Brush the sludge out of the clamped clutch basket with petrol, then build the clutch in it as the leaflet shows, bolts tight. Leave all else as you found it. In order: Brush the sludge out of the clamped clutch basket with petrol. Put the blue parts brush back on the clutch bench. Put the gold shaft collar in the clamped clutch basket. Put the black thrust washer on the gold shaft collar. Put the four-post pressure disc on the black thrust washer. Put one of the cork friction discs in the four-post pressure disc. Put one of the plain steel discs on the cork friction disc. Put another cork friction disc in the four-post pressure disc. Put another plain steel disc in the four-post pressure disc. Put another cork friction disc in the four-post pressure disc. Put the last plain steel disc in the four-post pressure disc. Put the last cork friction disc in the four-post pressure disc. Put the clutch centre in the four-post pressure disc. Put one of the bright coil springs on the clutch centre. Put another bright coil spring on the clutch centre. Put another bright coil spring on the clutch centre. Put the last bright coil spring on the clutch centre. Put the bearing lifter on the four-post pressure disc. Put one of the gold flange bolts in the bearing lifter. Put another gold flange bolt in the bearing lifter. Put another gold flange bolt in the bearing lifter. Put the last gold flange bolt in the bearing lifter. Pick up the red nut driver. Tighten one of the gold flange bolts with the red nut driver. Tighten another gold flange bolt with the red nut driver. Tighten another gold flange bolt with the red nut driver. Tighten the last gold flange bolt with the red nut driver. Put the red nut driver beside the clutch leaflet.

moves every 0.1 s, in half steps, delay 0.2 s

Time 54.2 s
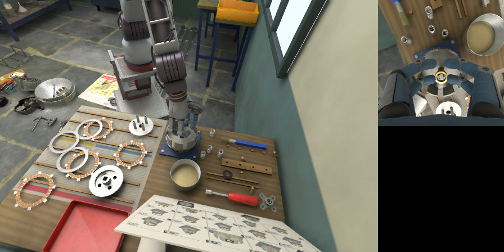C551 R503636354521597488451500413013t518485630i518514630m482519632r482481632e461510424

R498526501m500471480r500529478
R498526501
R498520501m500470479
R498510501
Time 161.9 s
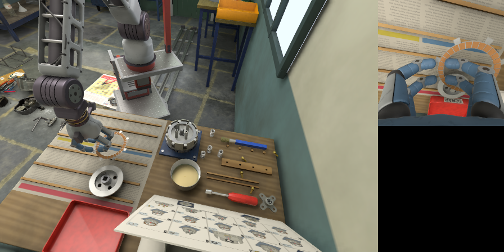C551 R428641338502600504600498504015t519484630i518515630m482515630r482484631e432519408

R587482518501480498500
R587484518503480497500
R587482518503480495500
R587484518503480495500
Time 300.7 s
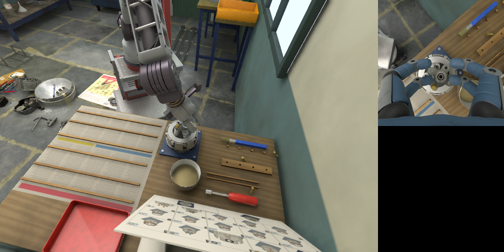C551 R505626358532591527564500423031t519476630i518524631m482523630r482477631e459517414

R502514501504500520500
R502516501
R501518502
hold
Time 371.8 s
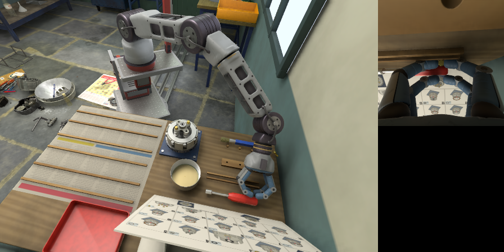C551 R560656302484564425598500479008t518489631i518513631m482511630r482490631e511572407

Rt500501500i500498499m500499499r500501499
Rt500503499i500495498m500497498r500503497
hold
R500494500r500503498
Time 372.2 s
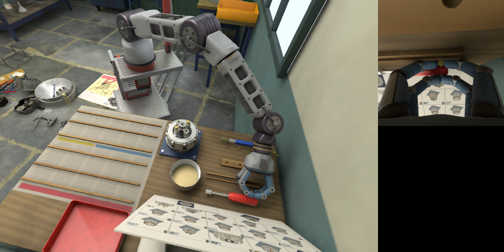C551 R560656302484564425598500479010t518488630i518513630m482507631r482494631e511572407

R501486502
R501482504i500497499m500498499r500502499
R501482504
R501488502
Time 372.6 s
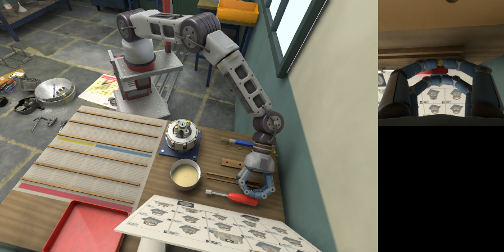C551 R560655302484564425598500479007t518488630i518511630m482507630r482494630e511571407

hold
hold
R503500516510500497500
R506500536522500496500
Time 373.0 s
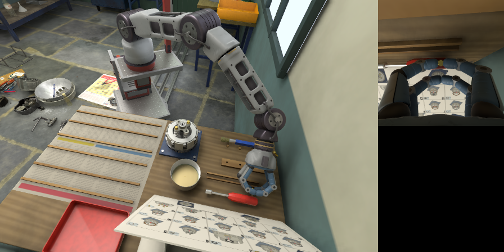C551 R560653303484564425598500479007t518488630i518511630m482507630r482494630e510569408

R506498550529500493500
R506504555535500492500
R506502548533500492500
R505508538526500495500
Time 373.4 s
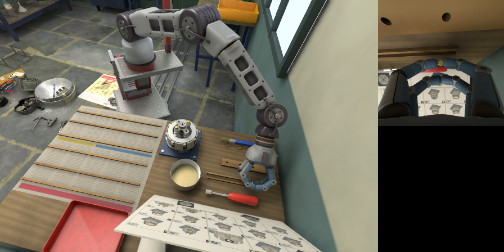C551 R561653310486574434598500479007t518488630i518511630m482507630r482494630e510564409

R502514522514500498500
R500520508506500500500
R500520500
R499514498
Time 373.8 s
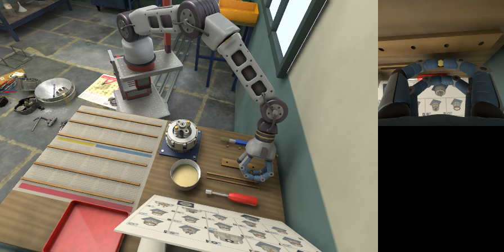C551 R562655318489585449598500479007t518488630i518511630m482507630r482494630e508561409

hold
hold
hold
R500488500
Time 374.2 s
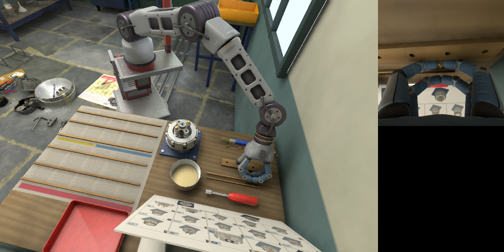C551 R562658318489586450598500479007t518489630i518511630m482507630r482494630e509563409

R500476500
R500480500
R500494500
R500500500
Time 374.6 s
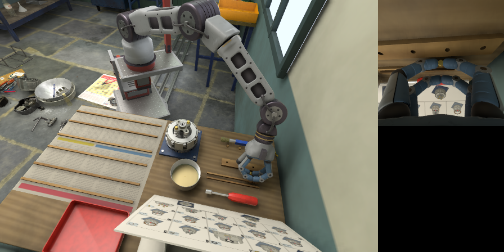C551 R562655318489586450598500479007t518489630i518511630m482507630r482494630e508561409

hold
R498496501499502498500
R493480504500512487500
R483460511499522475500
R463442521499534461500
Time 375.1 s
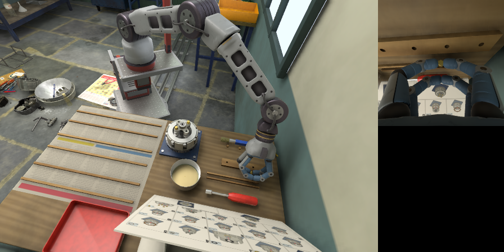C551 R562654318489586450598500478007t518489630i518511630m482507630r482494630e508560409

R443436533503542453500
R429436542504546451500
R426446547507544452500
R420452548509544454500
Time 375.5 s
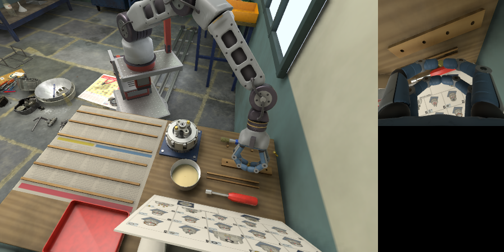C551 R555643323500587451586475456007t518489630i518511630m482507630r482494630e499542413

R419456549510542455500
R417460550512542457500
R419466549513540459500
R434474538511532467500
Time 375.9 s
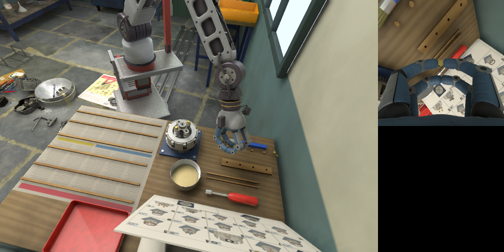C551 R538633334515587452554452431007t518489630i518511630m482507630r482494630e483521422

R450482529511524474500
R459488524510520478500
R461486524509518481500
R465490523509518483500
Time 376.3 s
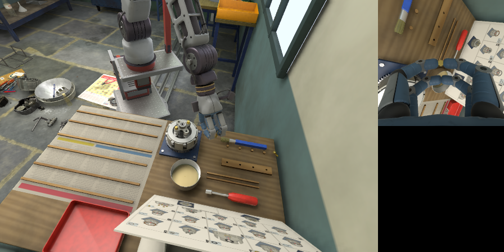C551 R525627342525585454525448418007t518489630i518511630m482507630r482494630e470510429

R466492520509518483500
R468494520509516483500
R468494520509514483500
R468494520508514483500
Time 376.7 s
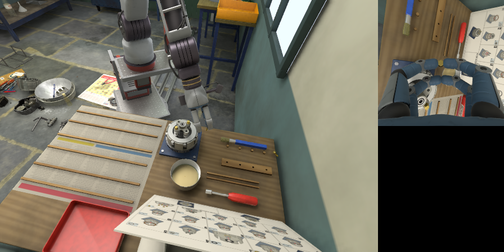C551 R517624348532584456503452412007t518489630i518511630m482507630r482494630e463506433

R464494521509518481500
R456496528515524475500
R445498533520530467500
R441504534523534464500
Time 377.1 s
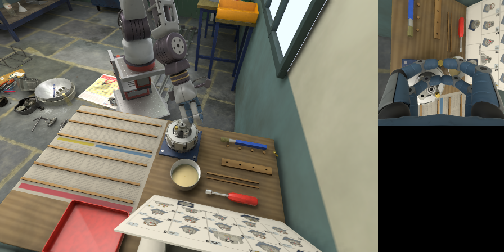C551 R509623352538582457486459410007t518489630i518511630m482507630r482494630e458503437

R441516534526538459500
R452528527526534461500
R471536515519524473500
R489534505511512486500
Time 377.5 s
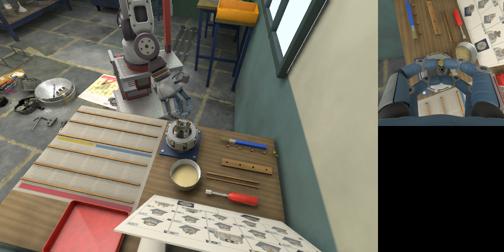C551 R499623359547578459460478411007t518489630i518511630m482507630r482494630e450500439

R499522502505504494500
R500508500501502498500
hold
hold
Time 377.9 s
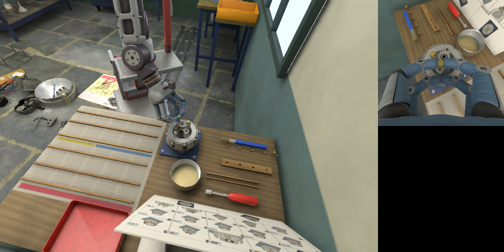C551 R494630362555574460444497417007t518489630i518511630m482507630r482494630e448503433

R500500500
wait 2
R497506503
R495512506
R497514505
R501510502
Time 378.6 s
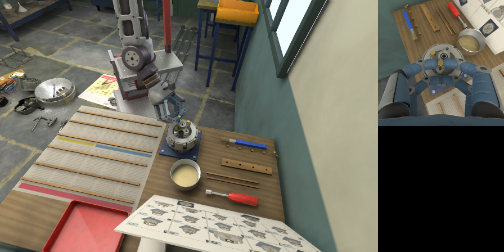C551 R494630362555573460444497417007t518489630i518511630m482507630r482494630e448503432

R501506502
hold
R500502500
hold
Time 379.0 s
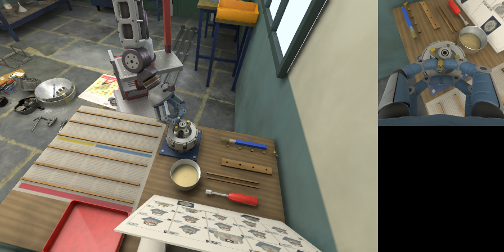C551 R494633363555573460444497417007t518489630i518511630m482507630r482494630e449504431

hold
hold
R500502500
R499506498
hold
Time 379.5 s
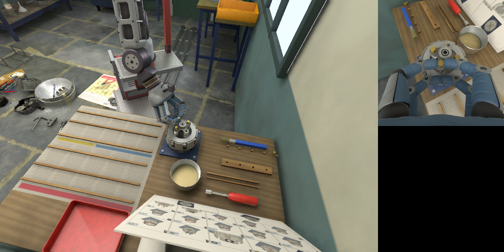C551 R494633363555574460444497417007t518489630i518511630m482507630r482494630e449504431

hold
hold
R500502500
hold
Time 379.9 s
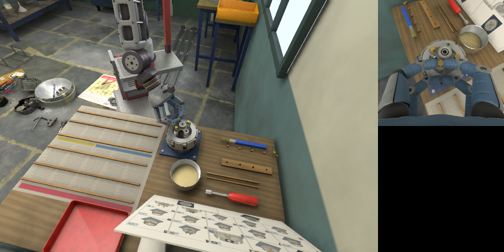C551 R494634363555574460444497417007t518489630i518511630m482507630r482494630e449504430

hold
hold
R500502500
R500504500
hold
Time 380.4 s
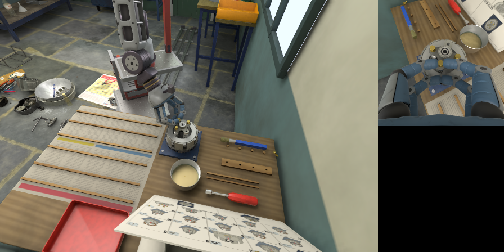C551 R494634363555574460444497417007t518489630i518511630m482507630r482494630e449504430

hold
hold
Rt500501500i500499500m500499500r500501500
Rt500500499i500499500m500499500r500501500
Rt500499500i500501500m500501500r500499500
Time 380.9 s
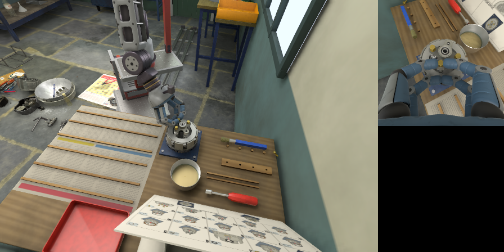C551 R494635363555574460444497417007t518489630i518511630m482507630r482494630e449505429

hold
Rt500499500i500502499m500502499r500498499
Rt500498500m500502500
Rt500496500i500503500m500504500r500497500
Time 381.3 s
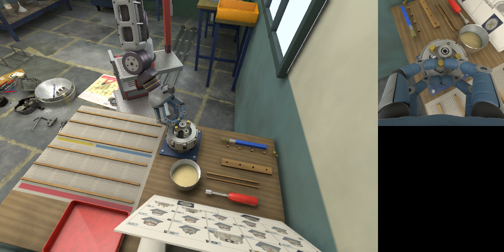C551 R494635363555574460444497417009t518488630i518512631m482508630r482493630e449505429

Rm500503500r500497500
Rt500499500i500501500m500505500r500494500
Rr500495500
R498494501m500503501r500496501
